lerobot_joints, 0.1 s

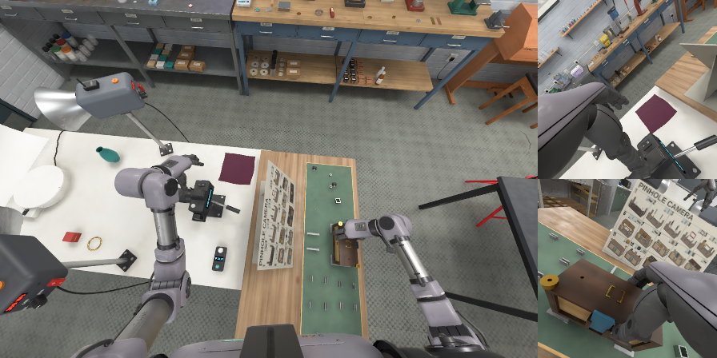R joints -20 37 101 75 -79 -79, 244 -351 97, -15 3 -99, 16 99 1, 60, tips 14 9 124, 24 84 125, 5 84 125, -12 42 56, -28 39 51. L joints 8 10 122 21 -94 -10, 480 270 319, 0 0 -100, -94 34 0, 96, tips 15 12 123, 26 -105 124, 5 -106 125, -16 -106 122, -40 -102 103. Torso joints 732. Base. Head -3 69. Camera 216 -3 939, 36 -2 -93, -5 -100 0
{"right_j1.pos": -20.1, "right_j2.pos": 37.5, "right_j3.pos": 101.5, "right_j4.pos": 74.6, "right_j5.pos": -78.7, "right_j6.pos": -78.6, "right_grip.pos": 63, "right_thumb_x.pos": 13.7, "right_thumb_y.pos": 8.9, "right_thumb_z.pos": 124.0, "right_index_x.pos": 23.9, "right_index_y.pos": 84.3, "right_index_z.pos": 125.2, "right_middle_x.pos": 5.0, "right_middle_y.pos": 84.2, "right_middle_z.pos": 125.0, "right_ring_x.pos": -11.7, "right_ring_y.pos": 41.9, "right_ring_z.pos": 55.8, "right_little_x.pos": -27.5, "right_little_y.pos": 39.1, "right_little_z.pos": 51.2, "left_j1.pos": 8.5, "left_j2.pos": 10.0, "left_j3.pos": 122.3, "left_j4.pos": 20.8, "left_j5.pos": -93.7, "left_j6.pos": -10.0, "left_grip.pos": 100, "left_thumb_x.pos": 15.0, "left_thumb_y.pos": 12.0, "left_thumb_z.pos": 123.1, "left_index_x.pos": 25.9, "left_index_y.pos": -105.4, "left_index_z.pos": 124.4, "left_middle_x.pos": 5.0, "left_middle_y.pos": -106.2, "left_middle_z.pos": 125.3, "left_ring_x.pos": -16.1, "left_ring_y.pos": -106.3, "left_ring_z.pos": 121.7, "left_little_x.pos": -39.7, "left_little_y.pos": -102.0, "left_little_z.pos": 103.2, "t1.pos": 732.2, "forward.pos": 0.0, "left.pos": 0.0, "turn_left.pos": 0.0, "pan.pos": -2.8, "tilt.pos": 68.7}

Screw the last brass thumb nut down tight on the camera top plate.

{"right_j1.pos": -20.2, "right_j2.pos": 38.1, "right_j3.pos": 101.4, "right_j4.pos": 75.8, "right_j5.pos": -78.4, "right_j6.pos": -78.0, "right_grip.pos": 48, "right_thumb_x.pos": 17.0, "right_thumb_y.pos": 36.8, "right_thumb_z.pos": 120.7, "right_index_x.pos": 23.0, "right_index_y.pos": 67.2, "right_index_z.pos": 123.5, "right_middle_x.pos": 5.0, "right_middle_y.pos": 66.4, "right_middle_z.pos": 121.4, "right_ring_x.pos": -11.5, "right_ring_y.pos": 41.5, "right_ring_z.pos": 56.5, "right_little_x.pos": -27.3, "right_little_y.pos": 39.2, "right_little_z.pos": 51.1, "left_j1.pos": 8.5, "left_j2.pos": 10.0, "left_j3.pos": 122.3, "left_j4.pos": 20.7, "left_j5.pos": -93.6, "left_j6.pos": -10.0, "left_grip.pos": 100, "left_thumb_x.pos": 15.0, "left_thumb_y.pos": 11.9, "left_thumb_z.pos": 123.1, "left_index_x.pos": 25.9, "left_index_y.pos": -105.4, "left_index_z.pos": 124.4, "left_middle_x.pos": 5.0, "left_middle_y.pos": -106.2, "left_middle_z.pos": 125.3, "left_ring_x.pos": -16.1, "left_ring_y.pos": -106.3, "left_ring_z.pos": 121.7, "left_little_x.pos": -39.7, "left_little_y.pos": -102.0, "left_little_z.pos": 103.2, "t1.pos": 732.3, "forward.pos": -0.2, "left.pos": 0.0, "turn_left.pos": 0.0, "pan.pos": -2.9, "tilt.pos": 68.7}
